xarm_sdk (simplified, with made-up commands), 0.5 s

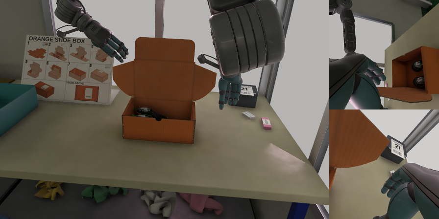R 270 -158 129, -6 -5 -100, 86 51 -8, 48, tips 15 15 124, 21 79 125, 4 79 126, -12 79 122. L -23 121 256, 65 5 -76, -13 99 -5, 65, tips 15 -7 124, 21 -87 125, 4 -87 125, -13 -87 121. Base. Camera -333 -773 495, 45 78 -43, 87 -49 4
right.set_servo_cartesian([269.9, -157.8, 128.5, -175.5, 0.4, 120.6])
right.set_gripper_position(429)
right.move_thumb(15.1, 15.2, 124.1)
right.move_index(20.7, 78.5, 125.4)
right.move_middle(3.7, 78.8, 125.5)
right.move_ring(-12.4, 79.1, 122.0)
left.set_servo_cartesian([-23.4, 120.8, 255.9, -176.0, 40.5, -169.7])
left.set_gripper_position(575)
left.move_thumb(14.6, -6.9, 124.4)
left.move_index(20.7, -87.2, 125.3)
left.move_middle(4.0, -86.5, 125.0)
left.move_ring(-12.5, -87.0, 121.4)
base.move(0.0, 0.0, 0.0)

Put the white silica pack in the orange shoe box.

right.set_servo_cartesian([411.0, -150.8, 96.0, -178.5, 0.5, 99.0])
right.move_thumb(15.1, 14.9, 124.1)
right.move_index(20.6, 78.7, 125.5)
right.move_middle(3.7, 78.6, 125.5)
right.move_ring(-12.4, 79.1, 122.1)
left.set_servo_cartesian([-23.2, 121.0, 256.0, -176.1, 40.5, -169.7])
left.set_gripper_position(578)
left.move_index(20.6, -86.5, 125.3)
left.move_middle(4.1, -86.4, 125.0)
base.move(-0.1, 0.0, 0.0)
